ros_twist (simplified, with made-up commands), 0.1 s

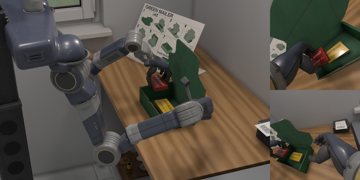R 519 -231 969, 7 84 -53, 100 -9 0, 52, tips 15 13 124, 21 80 125, 4 80 125, -12 81 122, -27 83 109. L 521 53 922, 2 16 -99, -99 13 0, 52, tips 15 -11 124, 21 -78 125, 4 -78 125, -12 -78 122, -28 -74 109. Base. Camera -191 -1319 1769, 35 79 -50, 91 -41 0

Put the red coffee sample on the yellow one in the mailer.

right_twist: {linear: {x: 0.000, y: 0.000, z: 0.000}, angular: {x: 0.00, y: 0.00, z: 0.00}}
right_gripper: {position: 0.052}
right_thumb: {thumb_x: 0.000, thumb_y: 0.000, thumb_z: 0.000}
right_index: {index_x: 0.000, index_y: 0.000, index_z: 0.000}
right_middle: {middle_x: 0.000, middle_y: 0.000, middle_z: 0.000}
right_ring: {ring_x: 0.000, ring_y: 0.000, ring_z: 0.000}
right_little: {little_x: 0.000, little_y: 0.000, little_z: 0.000}
left_twist: {linear: {x: 0.015, y: -0.192, z: -0.046}, angular: {x: -0.02, y: -0.04, z: 0.08}}
left_gripper: {position: 0.037}
left_thumb: {thumb_x: 0.000, thumb_y: 0.000, thumb_z: 0.000}
left_index: {index_x: 0.000, index_y: 0.000, index_z: 0.000}
left_middle: {middle_x: 0.000, middle_y: 0.000, middle_z: 0.000}
left_ring: {ring_x: 0.000, ring_y: 0.000, ring_z: 0.000}
left_little: {little_x: 0.000, little_y: 0.000, little_z: 0.000}
cmd_vel: {linear: {x: 0.000, y: 0.000}, angular: {z: 0.00}}
